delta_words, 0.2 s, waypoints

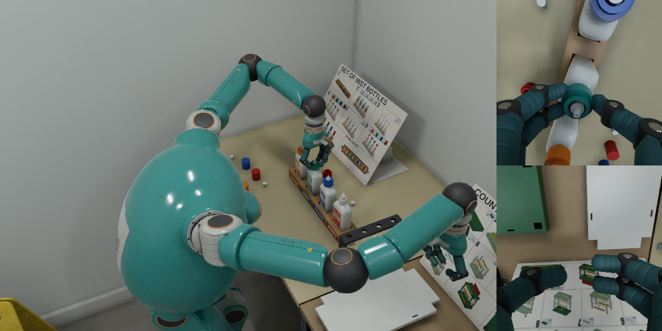R 398 1045 838, 1 100 -1, -37 1 93, 22, tips 0 -20 129, 12 19 131, -12 19 130. L 138 1144 1392, 1 100 1, -82 1 -58, 22, tips 0 20 144, 12 -19 146, -12 -20 146. Base. Camera 2078, -5 63 77, 100 8 0

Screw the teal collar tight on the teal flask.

R right 0 open 1t500499500i500500500m500500500 L left 1 cw 26 close 15t500472485i500524490m500523490
